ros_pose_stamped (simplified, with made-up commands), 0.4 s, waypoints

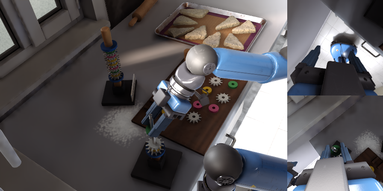R 658 103 209, 56 36 -74, 54 -84 0, 35. L 488 257 82, 0 0 -100, 0 -100 0, 94. Base. Camera 550 561 818, 17 -67 -72, -98 -14 -10
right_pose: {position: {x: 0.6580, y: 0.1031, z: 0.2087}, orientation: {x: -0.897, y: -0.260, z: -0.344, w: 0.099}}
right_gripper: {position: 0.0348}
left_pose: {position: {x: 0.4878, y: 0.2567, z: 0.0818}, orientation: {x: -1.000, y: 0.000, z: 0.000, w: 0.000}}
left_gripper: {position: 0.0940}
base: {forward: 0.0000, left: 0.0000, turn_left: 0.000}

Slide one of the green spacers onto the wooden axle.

right_pose: {position: {x: 0.6570, y: 0.1032, z: 0.1575}, orientation: {x: -0.897, y: -0.260, z: -0.344, w: 0.099}}
right_gripper: {position: 0.0007}
left_pose: {position: {x: 0.4879, y: 0.2567, z: 0.0817}, orientation: {x: -1.000, y: 0.000, z: 0.000, w: 0.000}}
base: {forward: -0.0004, left: 0.0005, turn_left: 0.000}
